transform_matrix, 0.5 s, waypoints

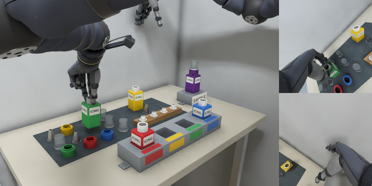R 681 -189 314, 0 0 -100, 100 0 0, 96, tips 15 -12 123, 21 106 124, 4 106 125, -13 107 122, -28 104 102. L 595 142 118, 0 0 -100, -97 26 0, 20, tips 15 -28 124, 24 -63 125, 6 -63 125, -10 -40 63, -21 -39 56. Camera 21 504 374, 67 -66 -34, -70 -72 0
right matrix: 0.001 1.000 -0.002 0.681 1.000 -0.001 -0.001 -0.189 -0.001 -0.002 -1.000 0.314; gripper: 0.096; thumb: 0.015 -0.012 0.123; index: 0.021 0.106 0.124; middle: 0.004 0.106 0.125; ring: -0.013 0.107 0.122; little: -0.028 0.104 0.102
left matrix: -0.256 -0.967 -0.002 0.595 -0.967 0.256 0.002 0.142 -0.002 0.003 -1.000 0.118; gripper: 0.020; thumb: 0.015 -0.028 0.124; index: 0.024 -0.063 0.125; middle: 0.006 -0.063 0.125; ring: -0.010 -0.040 0.063; little: -0.021 -0.039 0.056

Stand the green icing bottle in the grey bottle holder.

right matrix: 0.001 1.000 -0.001 0.681 1.000 -0.001 0.000 -0.190 0.000 -0.001 -1.000 0.314
left matrix: -0.226 -0.974 0.002 0.507 -0.974 0.226 0.004 0.061 -0.004 -0.001 -1.000 0.161; gripper: 0.004; thumb: 0.016 -0.043 0.120; index: 0.023 -0.055 0.122; middle: 0.006 -0.055 0.122; ring: -0.010 -0.041 0.057; little: -0.021 -0.040 0.053
